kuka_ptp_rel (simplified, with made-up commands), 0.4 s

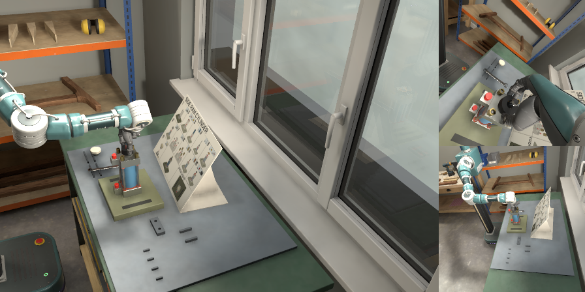R joints 37 59 -36 74 103 -88 -88, 488 -349 1016, -2 2 -100, -1 100 2, 35, tips 16 20 124, 24 70 125, 6 70 125, -10 43 56, -22 42 51. Torso joints 866. Base. Camera 176 -1648 1920, 39 74 -56, 90 -43 6

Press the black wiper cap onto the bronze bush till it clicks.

PTP_REL {A1 -0.03, A2 0.03, A3 0.01, A4 0.08, A5 0.01, A6 0.03, A7 0.04}
GRIP(18.0)
SET_thumb({thumb_x 5.1, thumb_y 32.3, thumb_z -21.2})
SET_index({index_x -1.3, index_y -18.3, index_z -7.4})
SET_middle({middle_x -1.7, middle_y -17.4, middle_z -8.6})
SET_ring({ring_x -0.6, ring_y 0.2, ring_z 0.8})
SET_little({little_x -0.9, little_y 0.8, little_z -1.1})
